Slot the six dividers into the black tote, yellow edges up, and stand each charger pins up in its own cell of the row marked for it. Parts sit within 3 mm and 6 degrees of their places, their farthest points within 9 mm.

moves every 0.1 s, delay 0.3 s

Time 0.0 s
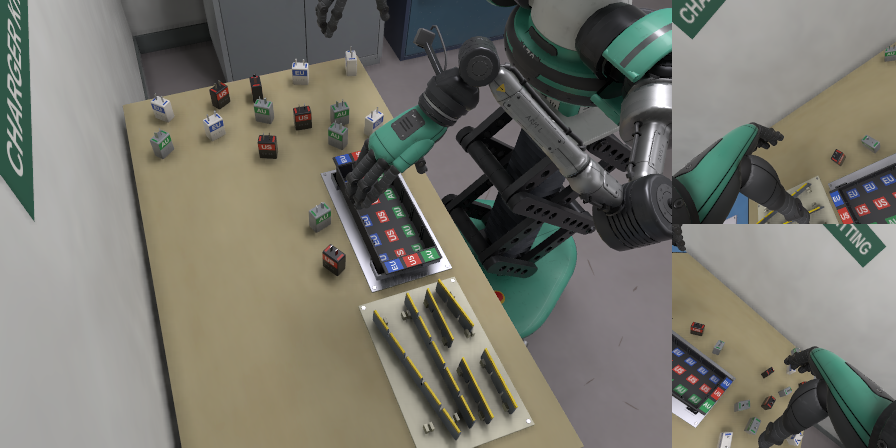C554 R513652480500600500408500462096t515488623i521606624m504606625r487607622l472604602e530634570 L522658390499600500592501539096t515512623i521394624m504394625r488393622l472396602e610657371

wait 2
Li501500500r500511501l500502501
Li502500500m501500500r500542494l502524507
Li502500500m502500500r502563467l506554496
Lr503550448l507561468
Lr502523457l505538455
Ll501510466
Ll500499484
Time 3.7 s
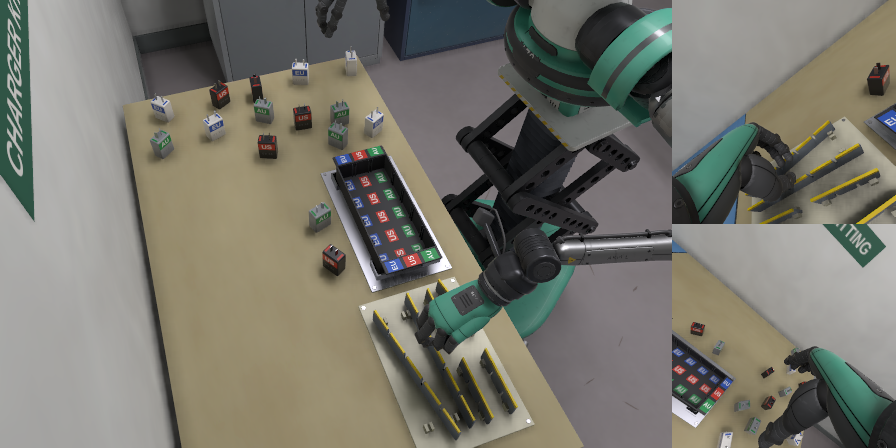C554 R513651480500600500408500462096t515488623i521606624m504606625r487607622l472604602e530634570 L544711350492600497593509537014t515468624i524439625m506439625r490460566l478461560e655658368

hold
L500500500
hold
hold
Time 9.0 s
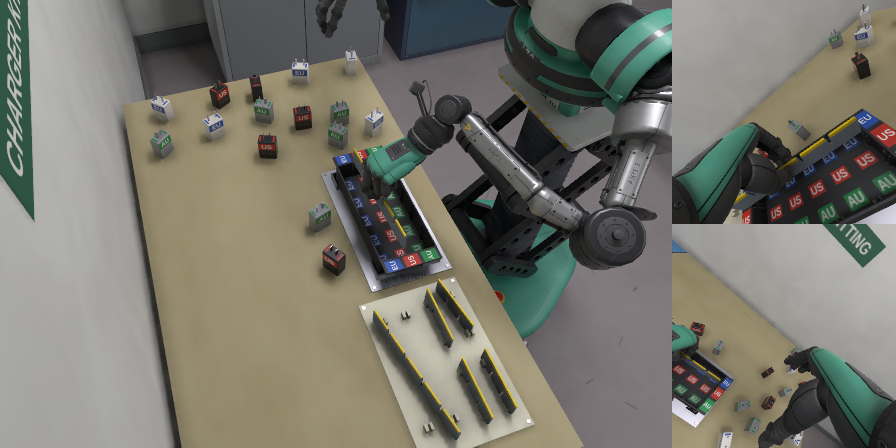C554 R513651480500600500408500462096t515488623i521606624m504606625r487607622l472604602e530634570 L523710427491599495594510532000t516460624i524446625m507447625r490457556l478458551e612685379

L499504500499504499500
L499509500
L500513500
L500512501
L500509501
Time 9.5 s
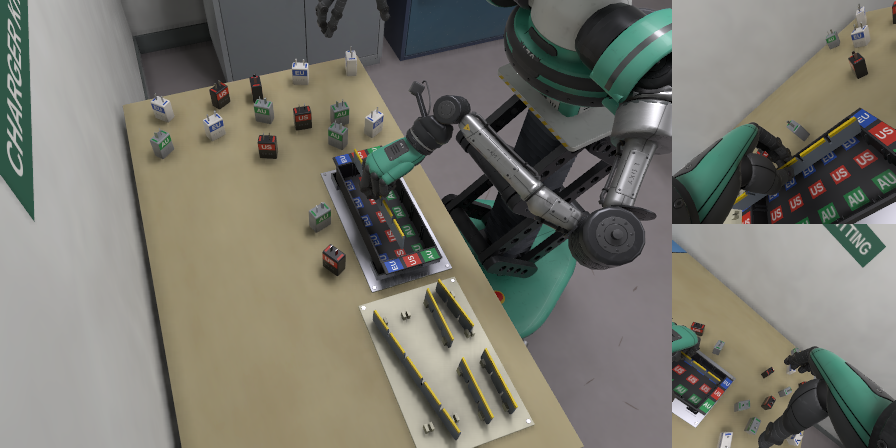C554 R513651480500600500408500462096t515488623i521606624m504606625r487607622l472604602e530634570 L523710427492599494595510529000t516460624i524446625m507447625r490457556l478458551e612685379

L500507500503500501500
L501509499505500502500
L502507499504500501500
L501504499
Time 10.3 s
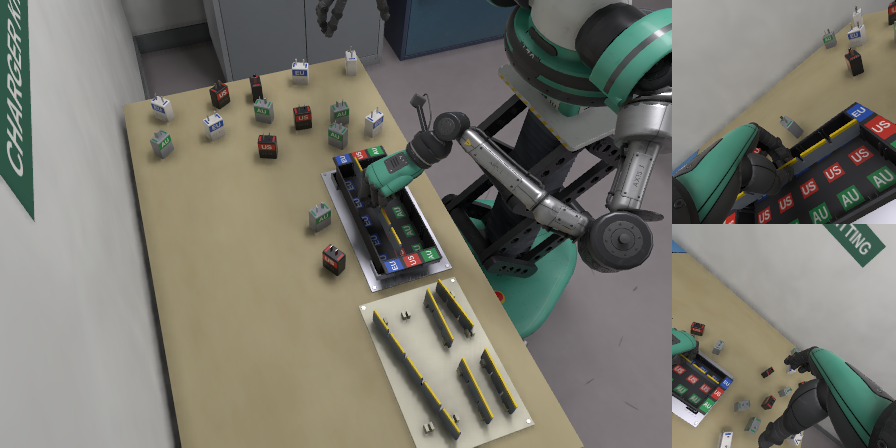C554 R513651480500600499408500462096t515488623i521606624m504606625r487607622l472604602e530634570 L523717427490599499595510529000t516460624i524446625m507447625r490457556l478458551e616687379

L501520499
L500516500m499509496
L501515501
L501512500t502486495i498507497m499507497
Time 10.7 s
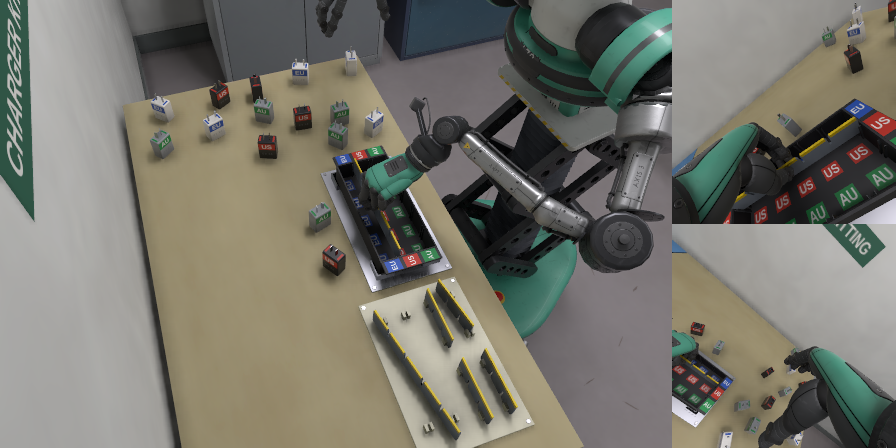C554 R513651480500600499408500462096t515488623i521606624m504606625r487607622l472604602e530634570 L523720427490599499595510529000t516459624i524446625m507447625r490457556l478458551e616687379

L501509500t501495498i499502499m499502499
L501508500t500501500i500499500m500499500
L500504500i500499500m500499500
L500498500t500502500i500498500m500498500
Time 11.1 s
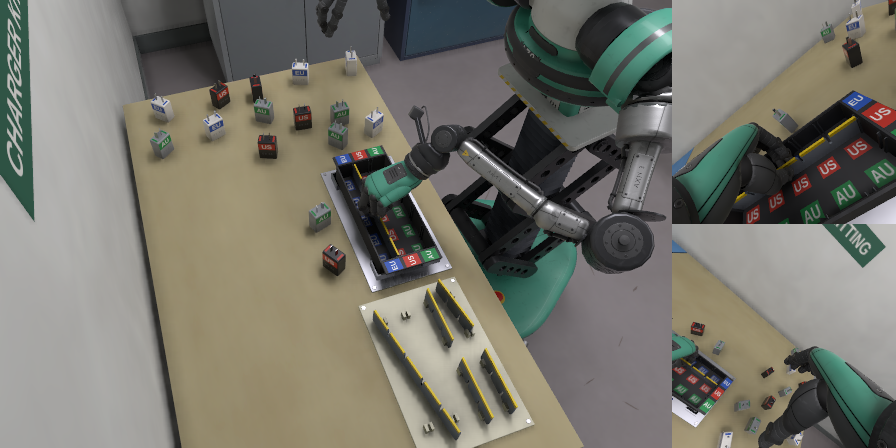C554 R513651480500600499408500462096t515488623i521606624m504606625r487607622l472604602e530634570 L523724427489599499595511529000t516459624i524447625m507447625r490457556l478458551e617688379

Lt500502500i500498500m500497500
Lt500505500i500494500m500494500r500501501l500501501
Li500495500r500503503l500501504
Lr500502506l500501503
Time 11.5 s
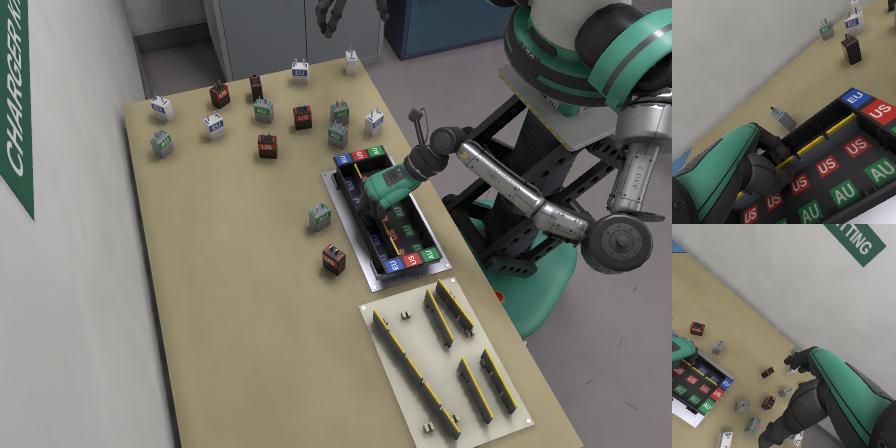C554 R512652480500600500408500462096t515488623i521606624m504606625r487607622l472604602e530634570 L523725427490600499595510529002t516462624i524445625m507445625r490457556l478458551e617689379

L500497499l501501505
L500487499t500501500m499498501r500500503l501501504
L500476496m499498501r500500502l501501504
L503478479500499500500r500500502l500500502
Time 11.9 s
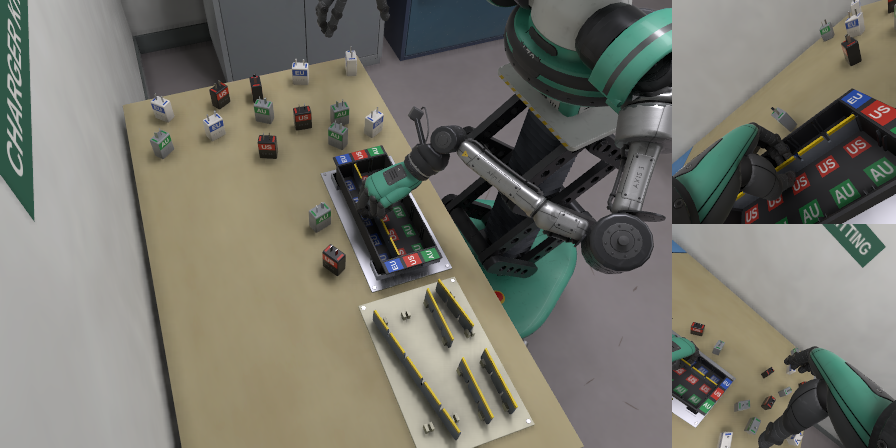C554 R513651480500600500408500462096t515488623i521606624m504606625r487607622l472604602e530634570 L523725427490599499595510529012t516466624i524439625m507440625r490460559l478460554e617689379

L507486459499497500500r500500502
L509494449500496500500r500500502l500500501
L509497447500495500500m500501500r500500502e530480485
L509499447499495499500
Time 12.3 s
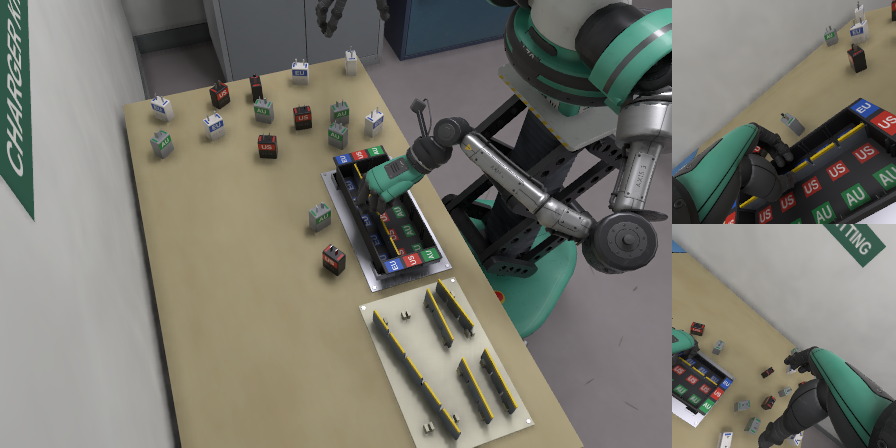C554 R513651480500600500408500462096t515488623i521606624m504606625r487607622l472604602e530634570 L523718425490599499595510529014t516467624i524439625m506438625r490460563l479461558e618685377

L509500447499496499500r500500501
L509501447500496500500
L509501446500495500500
L509501447500495500500
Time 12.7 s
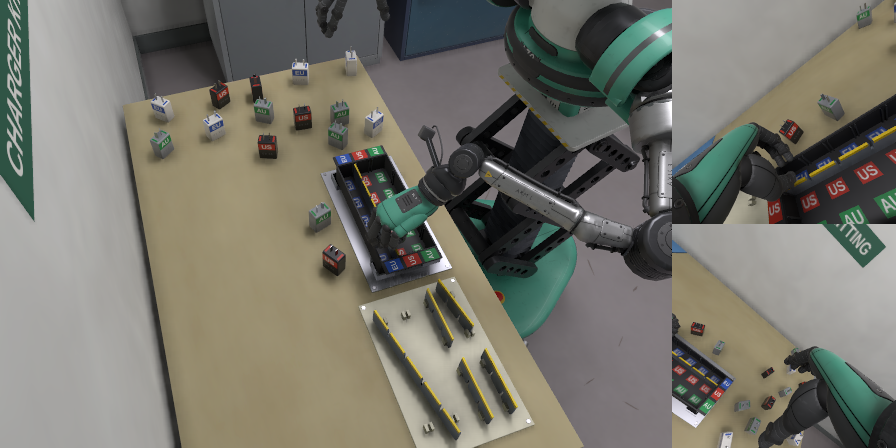C554 R513651480500600500408500462096t515488623i521606624m504606625r487607622l472604602e530634570 L527716400491600498593510536013t516467624i524439625m506439626r490460565l478461560e631677371

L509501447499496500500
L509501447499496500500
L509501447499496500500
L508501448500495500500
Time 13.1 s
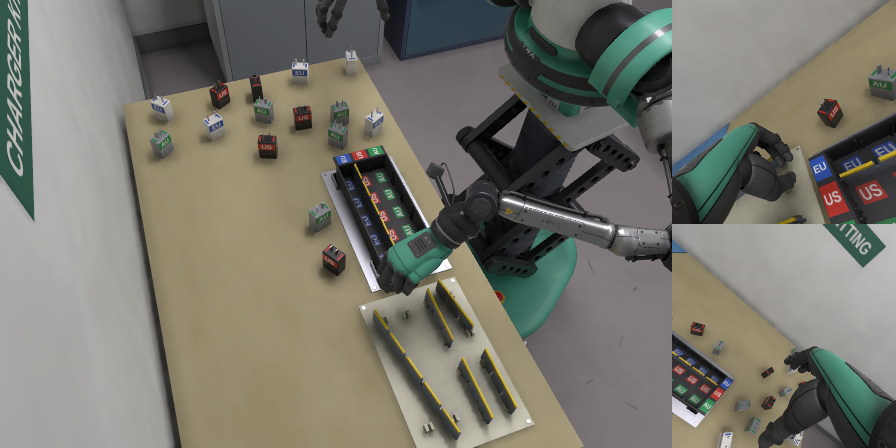C554 R513651480500600499408500462096t515488623i521606624m504606625r487607622l472604602e530634570 L531716377491600497590509542013t516467624i524439625m506439626r490460566l478461560e641671368

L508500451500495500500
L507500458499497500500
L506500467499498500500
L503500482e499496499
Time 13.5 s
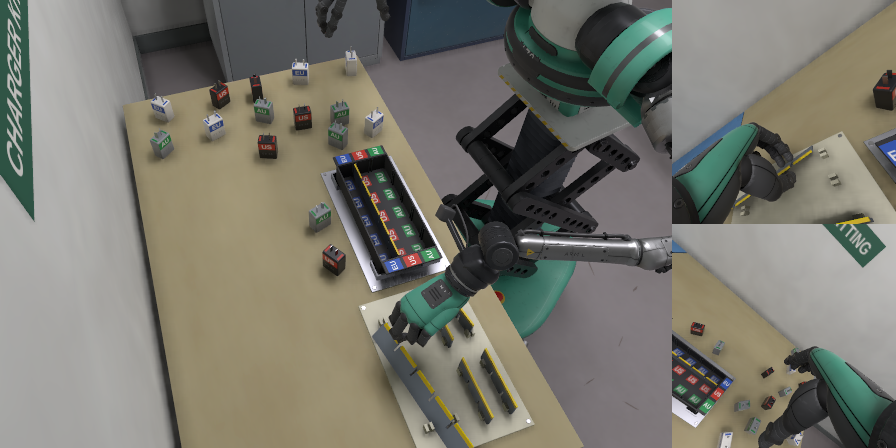C554 R513651480500600499408500462096t515488623i521606624m504606625r487607622l472604602e530634570 L534717354492600496588509547013t516467624i524439625m506439626r490460566l478461560e645667368

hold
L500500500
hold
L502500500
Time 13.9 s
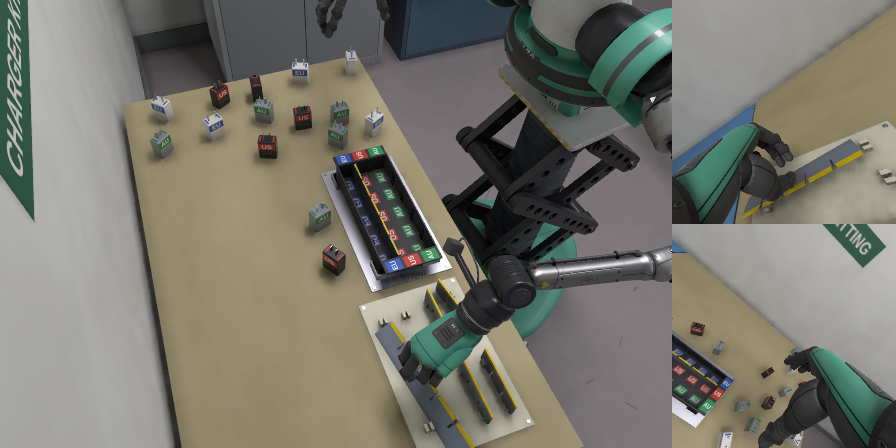C554 R513651480500600500408500462096t515488623i521606624m504606625r487607622l472604602e530634570 L536717340492600495586509550013t516467624i524439625m506439626r490460566l478461560e646666367

L508500498500502499500
L515500497500503499500
L517500496500503500500
L515500497
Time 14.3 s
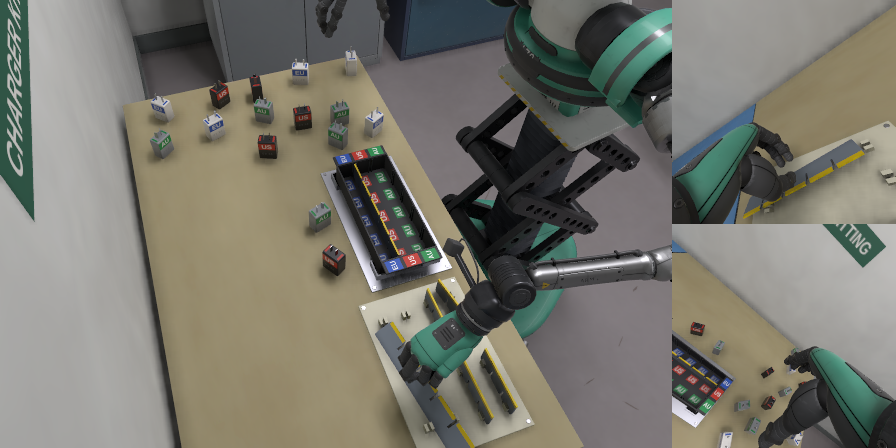C554 R513651480500600500408500462096t515488623i521606624m504606625r487607622l472604602e530634570 L537717339492600495586510550013t516467624i524439625m506439626r490460566l478461560e646666367

L509500498
hold
hold
L500506500496500506500t499503500i500497500m500497500
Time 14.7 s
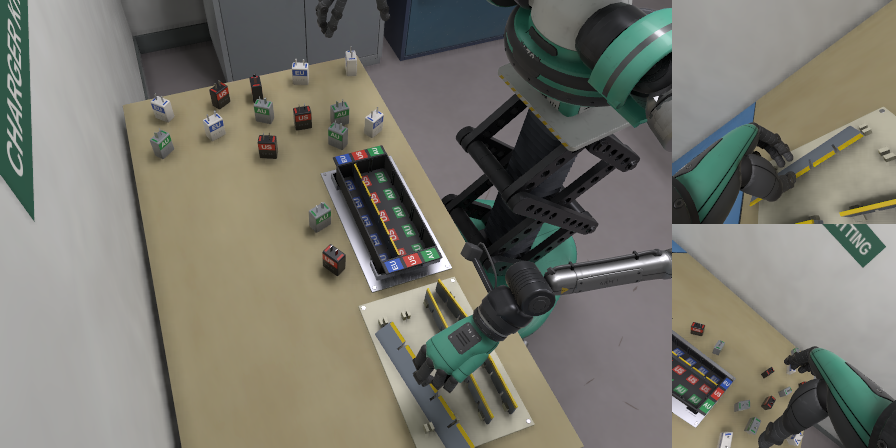C554 R513651480500600500408500462096t515488623i521606624m504606625r487607622l472604602e530634570 L543717338492600495588509547013t516467624i524439625m506439626r490460566l478461560e651662367

L500512500493500513500t499505500i500496500m500495500
L501516501492500516500
L500516502493501515500t500502500
L498515503496501509500
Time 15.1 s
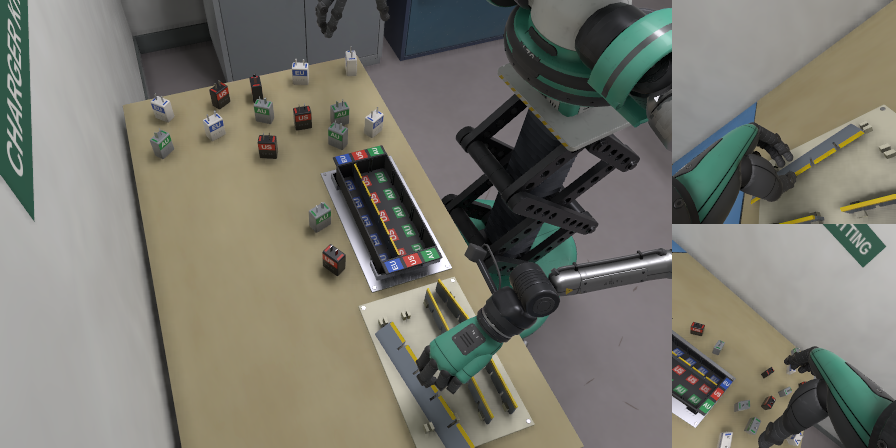C554 R513652480500600500408500462096t515488623i521606624m504606625r487607622l472604602e530634570 L543718337489599493587513547015t515468624i524438625m506439626r490460566l478461560e653661368

L496513500
L494510497
L494507497
L495504497
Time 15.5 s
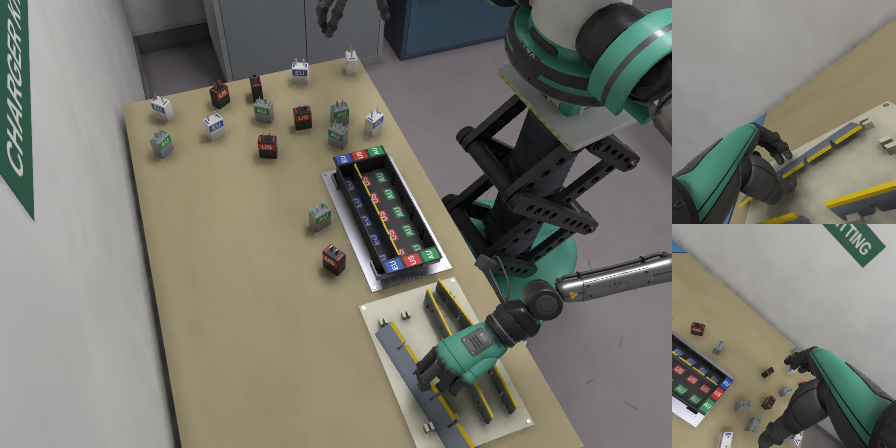C554 R513651480500600500408500462096t515488623i521606624m504606625r487607622l472604602e530634570 L543724338471594484583533544022t515472624i524435625m506434626r490460566l478461560e657660369

L496502498
L498501498
L499501499
hold
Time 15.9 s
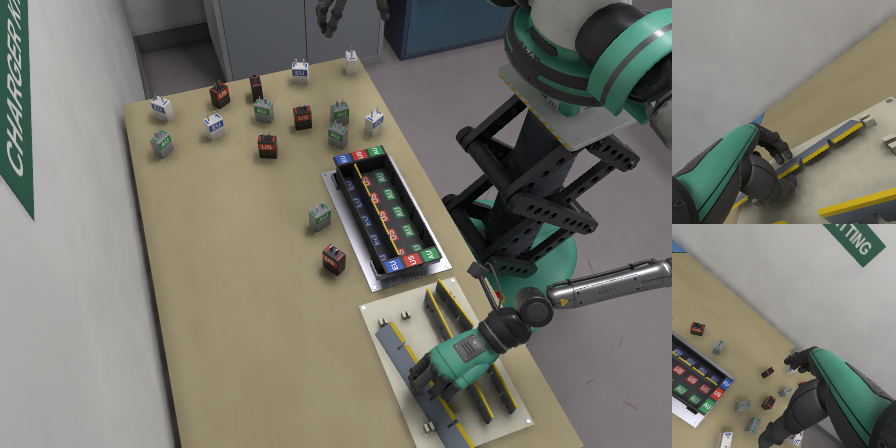C554 R513651480500600500408500462096t515488623i521606624m504606625r487607622l472604602e530634570 L540728337470594484583534544022t515472624i524435625m506434626r490460566l478461560e654664368

Lt500501501
hold
L499500499
L497499498
L497498497t500501500
L497496498500501501500t500501500
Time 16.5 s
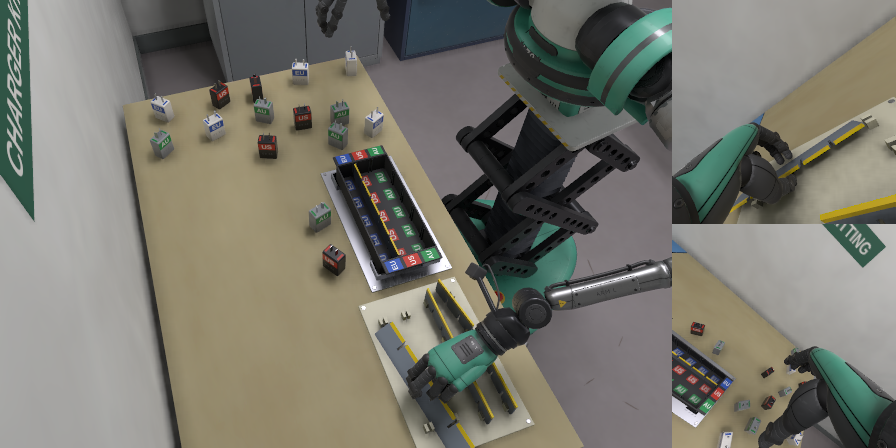C554 R513651480500600499408500462096t515488623i521606624m504606625r487607622l472604602e530634570 L539728336470594484583534544022t515471624i524435625m506434626r490460566l478461560e654664368

L497495499
L497495499t500499500
L497495498
L497496498
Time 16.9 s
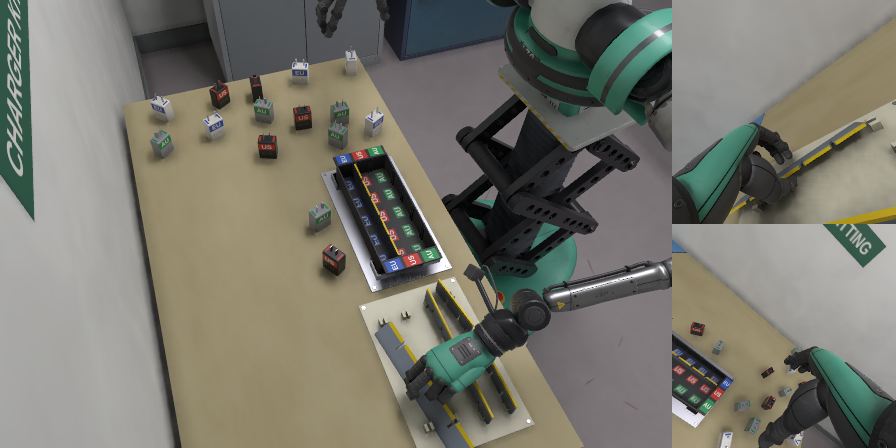C554 R513652480500600500408500462096t515488623i521606624m504606625r487607622l472604602e530634570 L538728335469594484583535544023t515472625i524435625m506434626r490460566l478461560e653665368

L497496499
L498496499
hold
hold
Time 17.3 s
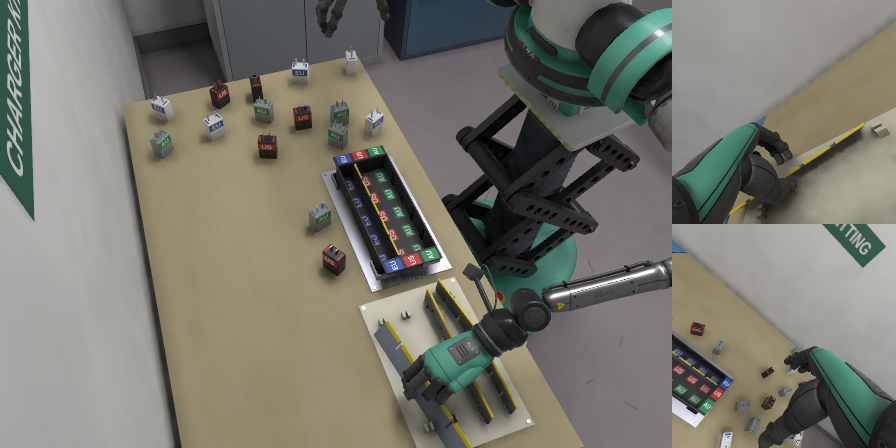C554 R513651480500600500408500462096t515488623i521606624m504606625r487607622l472604602e530634570 L537726335469594484583535543022t515471625i524435625m506434626r490460566l478461560e652665368

hold
Lt500494500i500505500m500506500
hold
Lt500494500i500505500m500506500
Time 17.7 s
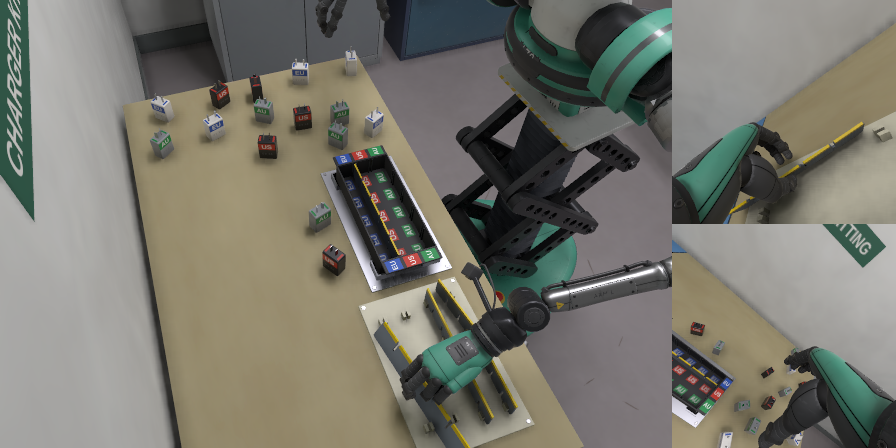C554 R513651480500600500408500462096t515488623i521606624m504606625r487607622l472604602e530634570 L536725334469594484583535543022t515471625i524435625m506434626r490460566l478461560e652665368

Lt500494500i500505500m500506500
Lt500494500i500505500m500506500
Lt500494500i500506500m500506500
Lt500494500i500506500m500506500
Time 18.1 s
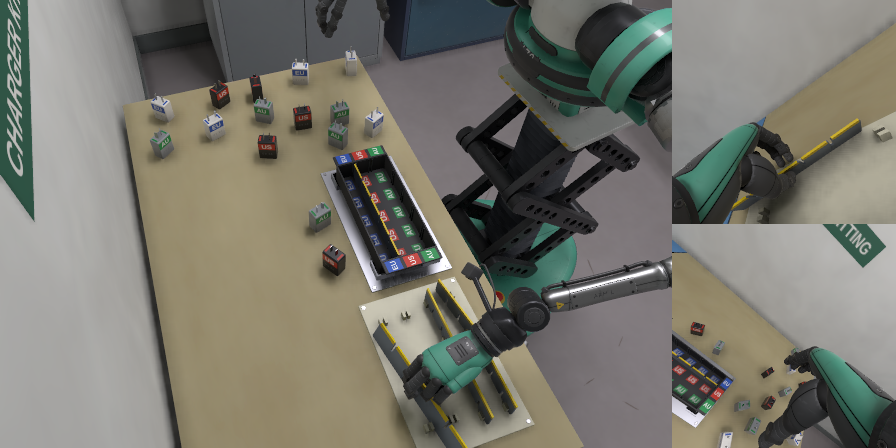C554 R513651480500600500408500462096t515488623i521606624m504606625r487607622l472604602e530634570 L536725334469594484583535543011t515466625i524440625m506440626r490460566l478461560e652665368

Lt500497499i500503500m500502499
Lt500491497i499502499m500503498r500500499l501500499
Lt501485494i498504497m500505496r500500497l501500497
Lt502483493i498506497m500507496
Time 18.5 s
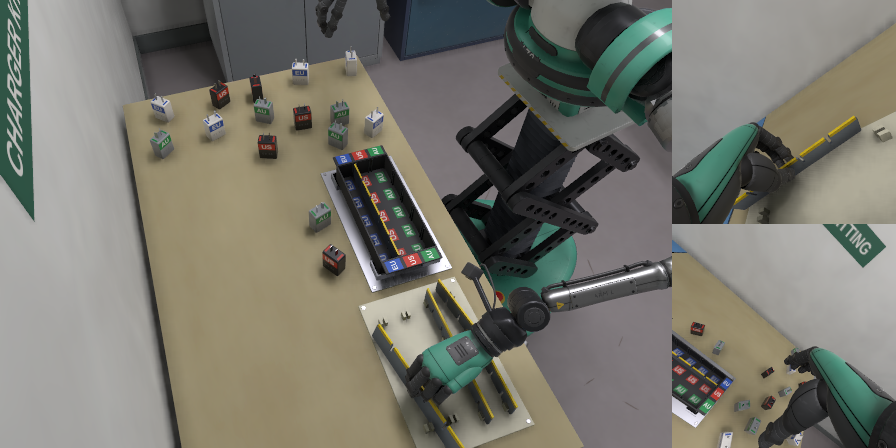C554 R513651480500600500408500462096t515488623i521606624m504606625r487607622l472604602e530634570 L536725334469594484583535543000t515461626i524445626m506446626r490460566l478461560e652665368

Li498507497r500500497l501500497
Lt501486495r500500497l501500498
Ll501500498
Lr500500497l500500498
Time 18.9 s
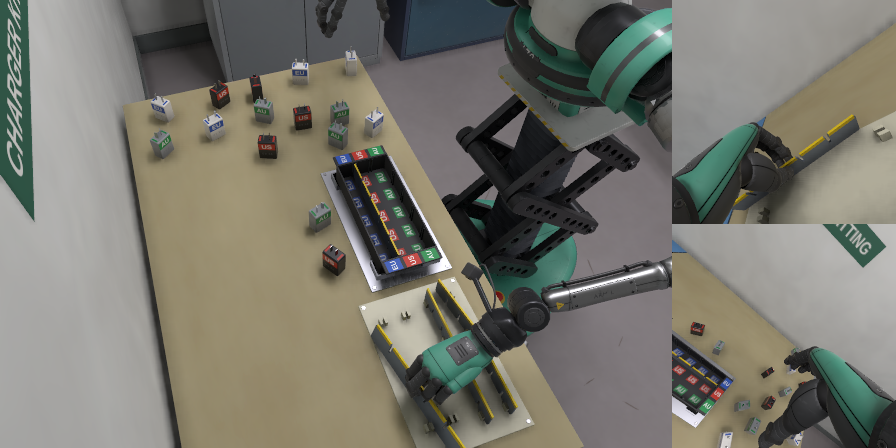C554 R513651480500600500408500462096t515488623i521606624m504606625r487607622l472604602e530634570 L536725334469594484583535543000t515459624i524445625m507446626r490460563l479461557e652665368

hold
Lr500499497l500500498
hold
hold
Lr499499499l500499499
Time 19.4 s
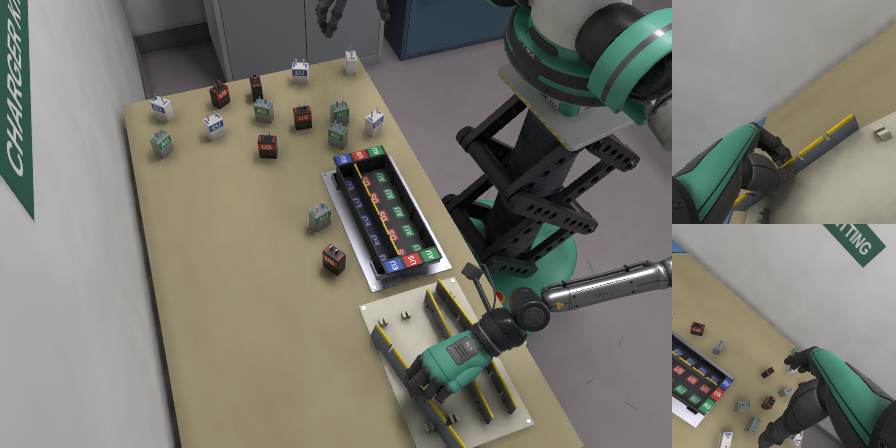C554 R513651480500600500408500462096t515488623i521606624m504606625r487607622l472604602e530634570 L536725334469594484583535543000t515459624i523445625m507446625r490460559l479461554e652665368

L500498500
L500496500500500499500
L499493499501499497500r500499499l500499499
L499490499503499494500
L499487499504500492500
L499485499505500490500r500498499l500499499
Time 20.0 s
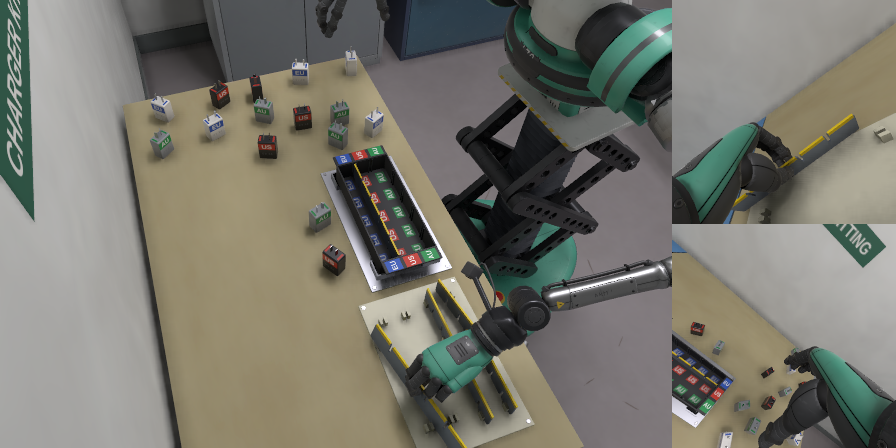C554 R513651480500600500408500462096t515488623i521606624m504606625r487607622l472604602e530634570 L536724334470594484583534544000t515459624i523445625m507446625r490459557l478460552e652665368

L498485500506500489500
L498487500506500489500
L499490500504500492500
hold
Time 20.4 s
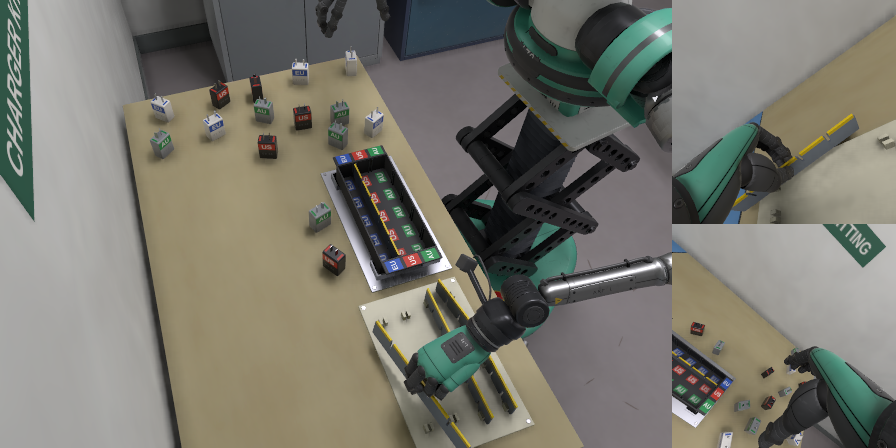C554 R513651480500600500408500462096t515488623i521606624m504606625r487607622l472604602e530634570 L536719334480597489586523546000t515459624i523445625m507446625r490458556l478459551e649664368

L500498500
hold
hold
L499495514501502500500
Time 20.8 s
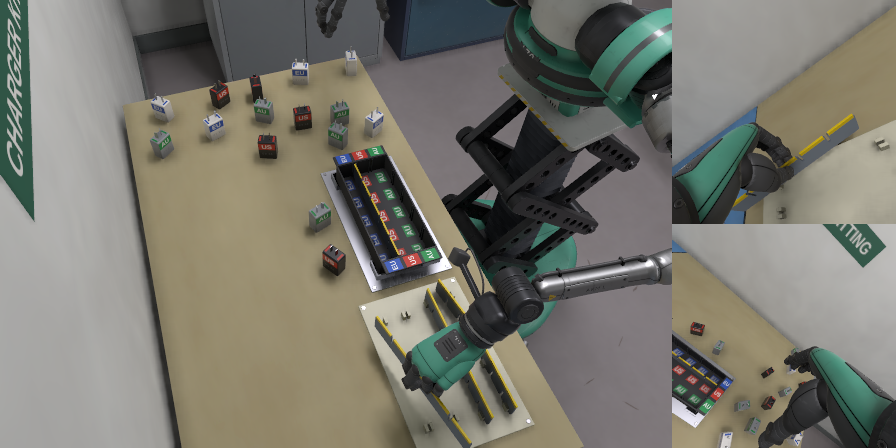C554 R513652480500600500408500462096t515488623i521606624m504606625r487607622l472604602e530634570 L536715334491600495588510546000t515459624i523445625m507446625r490456556l478458551e645665367

L498490529501503500500
L498490541500503500500
L498492548500503500500
L498494551500503500500
L497495552501503500500e499499500
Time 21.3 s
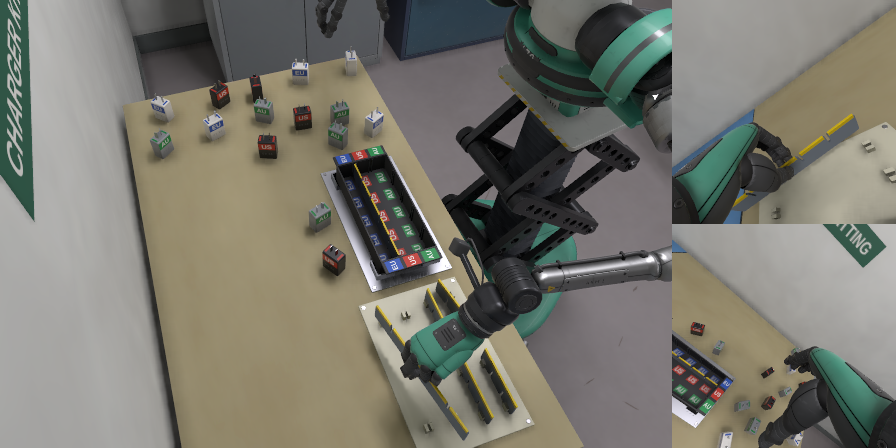C554 R513652480500600500408500462096t515488623i521606624m504606625r487607622l472604602e530634570 L536713340491600496589510544000t515459624i523445625m507446625r490456556l478458551e646664367

L497496552501504499500e496499499
L497496552501504500500e492503500
L497497552501503500500
L498496551500503500500
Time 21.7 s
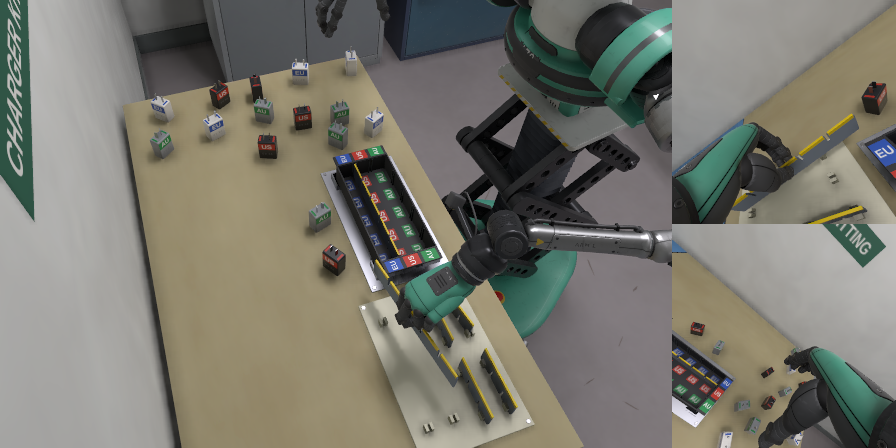C554 R513651480500600500408500462096t515488623i521606624m504606625r487607622l472604602e530634570 L535711359491599496591510541000t515459624i523445625m507446625r490456556l478458551e647663367

L498496551500503500500
L497496552501504499500
L497497552501504499500
L497497551500503500500
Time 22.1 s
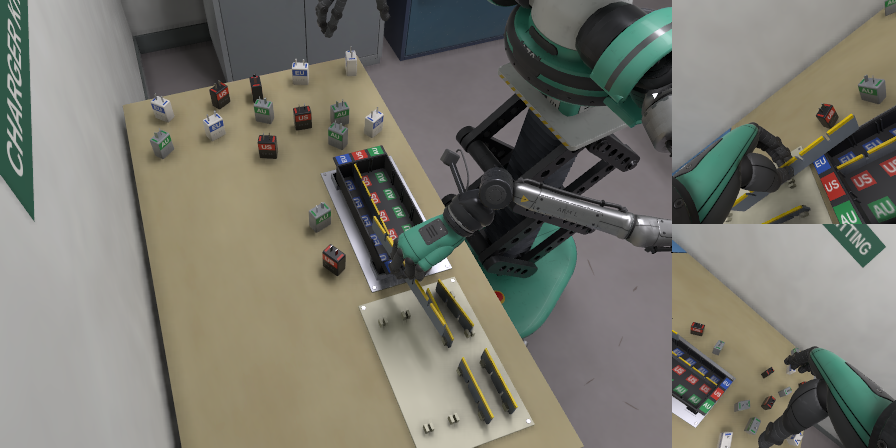C554 R513651480500600500408500462096t515488623i521606624m504606625r487607622l472604602e530634570 L534709382491600497593510537000t515459624i523445625m507446625r490456556l478458551e643666367

L497498550500503500500e470514506
L497499549501504500500
L498501542501504500500
L499502533500503500500
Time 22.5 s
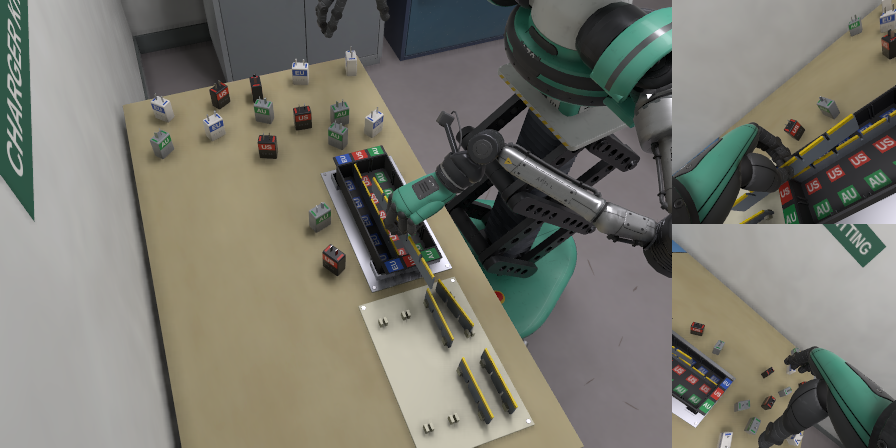C554 R513652480500600500408500462096t515488623i521606624m504606625r487607622l472604602e530634570 L533708404491600498594509532000t515459624i523445625m507446625r490456556l478458551e633673369

L499504523500502500500
L500506516i499507498m499508496
L500505508
L500502503500501500500
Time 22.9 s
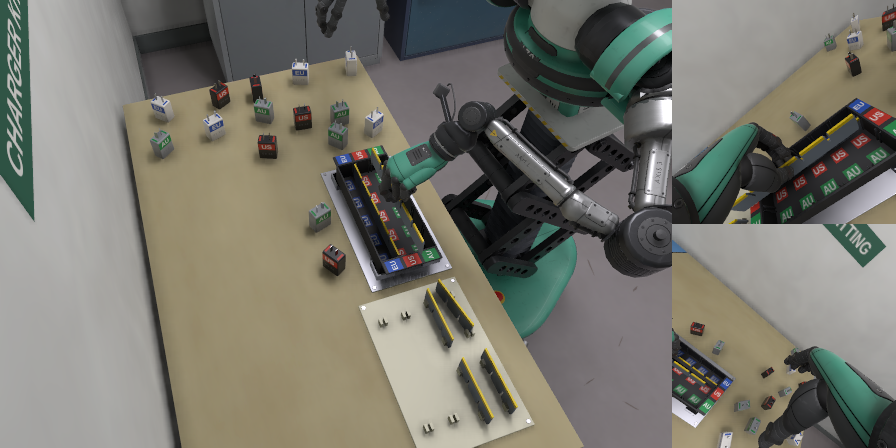C554 R513651480500600500408500462096t515488623i521606624m504606625r487607622l472604602e530634570 L532708425491600499596509527000t515459624i523445625m507446625r490456556l478458551e621678373

hold
hold
L500501500498499500500
L500504501496498500500
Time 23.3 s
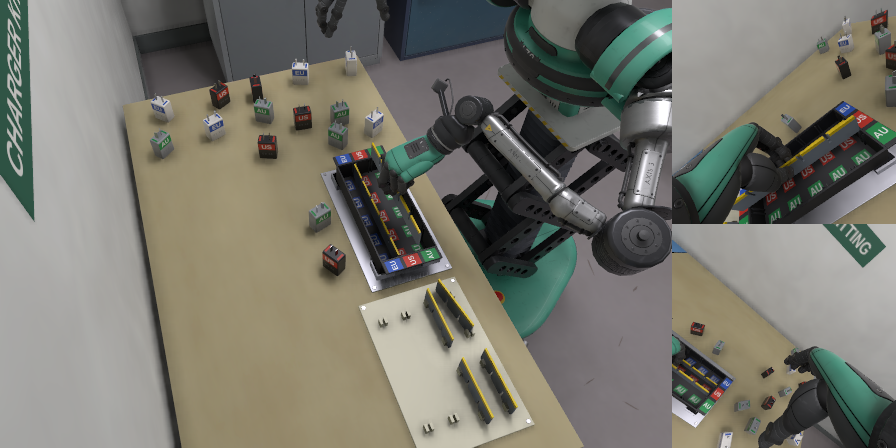C554 R513651480500600500408500462096t515488623i521606624m504606625r487607622l472604602e530634570 L532710429491600499596509526000t515459625i524445626m507446625r490456556l478458551e618680375

L500508501
L500512501
L500511501
L500508501500500501500
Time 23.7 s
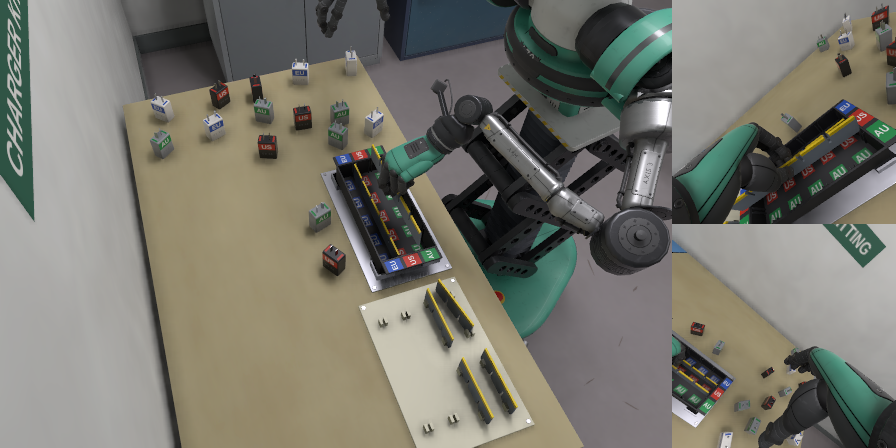C554 R513651480500600500408500462096t515488623i521606624m504606625r487607622l472604602e530634570 L532711429491600496596510526000t515459625i524445626m507446625r490456556l478458551e617681375

L500508500503500502500
L501509499505500502500
L501507498504500501500
hold
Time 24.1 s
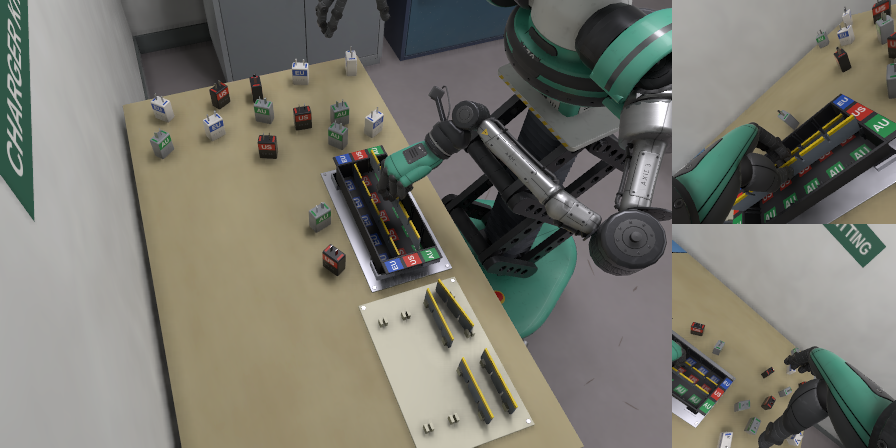C554 R513651480500600500408500462096t515488623i521606624m504606625r487607622l472604602e530634570 L532715430490599495596511527000t515459625i524445626m507446625r490456556l478458551e618683376

hold
hold
L501511499t502481492i498508496m499509495
L501519499m499510495e503502501
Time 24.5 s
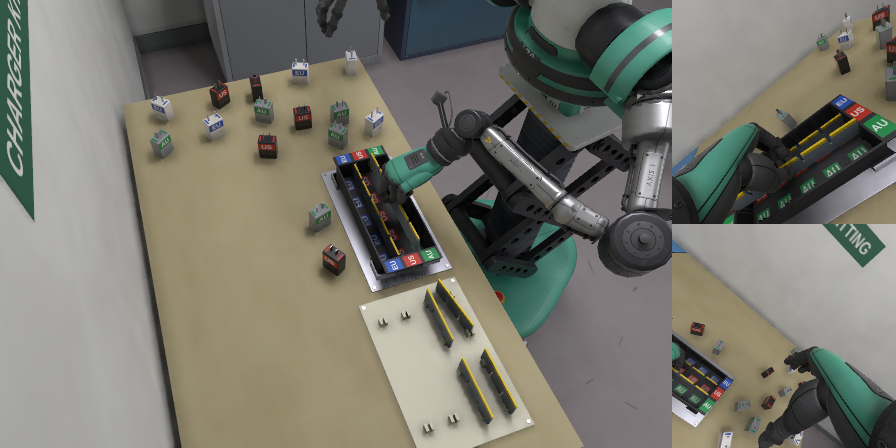C554 R513651480500600499408500462096t515488623i521606624m504606625r487607622l472604602e530634570 L532717430488599500596511527000t515459625i524445626m507446625r490456556l478458551e621683375

L501520499t503480492
L501516499i498509496
L501514500
L500512500t501486494i499507497m498508496
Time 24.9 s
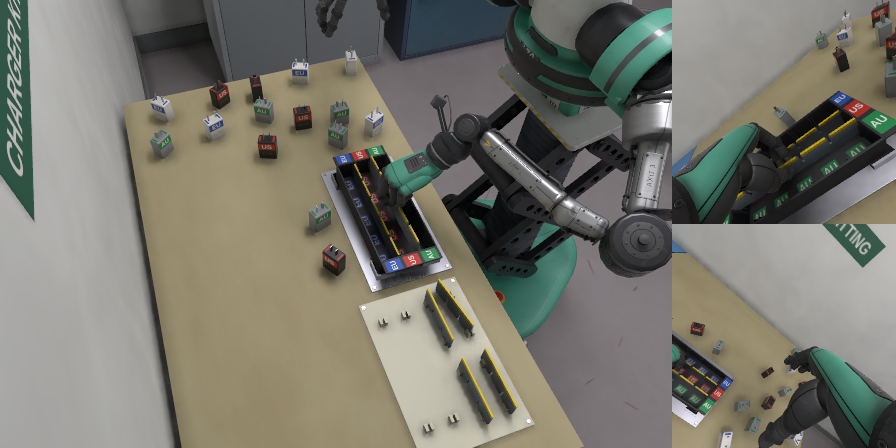C554 R513651480500600499408500462096t515488623i521606624m504606625r487607622l472604602e530634570 L532719430488599500596511527000t515458624i524445625m507446625r490456556l478458551e622683375

Lt500495499i500502500m499503499
Lt500501500i500499500m500499500
L500504499t500501500i499499500m501499500
L500498500t500502500i499498500m501498500
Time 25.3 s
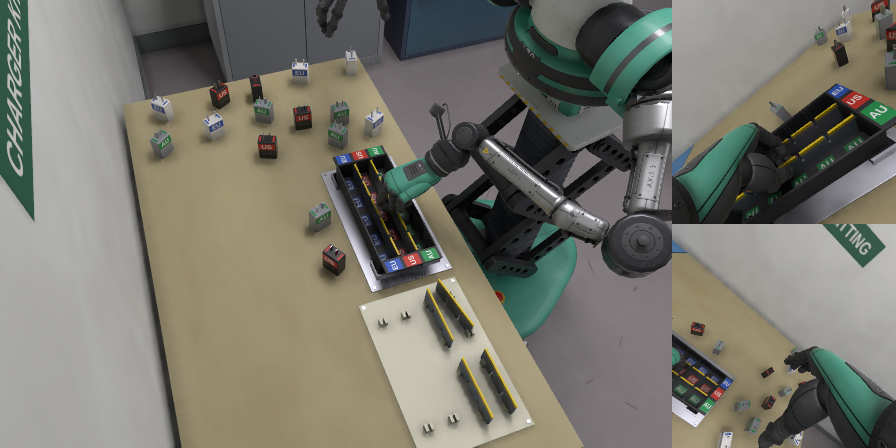C554 R513651480500600499408500462096t515488623i521606624m504606625r487607622l472604602e530634570 L532724430488599500596512527000t516458624i524445625m507446625r490456556l478458551e623685376

Lt500502500i500497500m501498500
Lt500506500i500494500m500495500r500501501l500501501
Lt500506500i500496500r500501502l501503503
Li500498500m499496500r500502506l500501504
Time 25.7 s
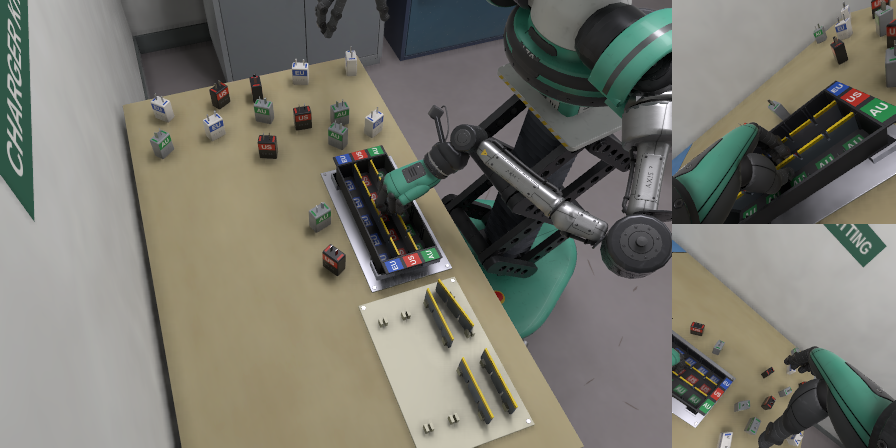C554 R512652480500600500408500462096t515488623i521606624m504606625r487607622l472604602e530634570 L532726429489599500596511527002t515461625i523443625m507444625r490456556l478458551e623685376

L500497500r500501504l501502504
L500486499r500502506l501501506
L502476496r500501505l501501504
L509478479
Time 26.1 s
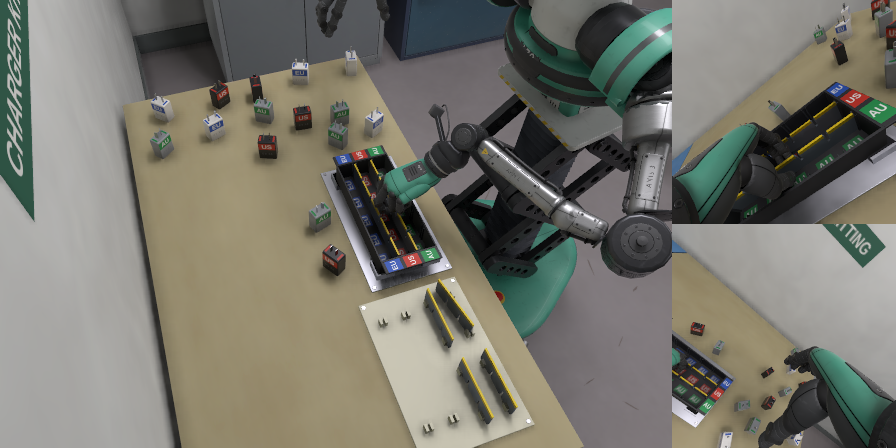C554 R513651480500600500408500462096t515488623i521606624m504606625r487607622l472604602e530634570 L532725430489599500596511527013t515467625i524438625m507440625r490458558l478460553e623685376

L517486461500499499500r500500502l500500501
L522493451l500500501
L523497448499499500500
L522499448
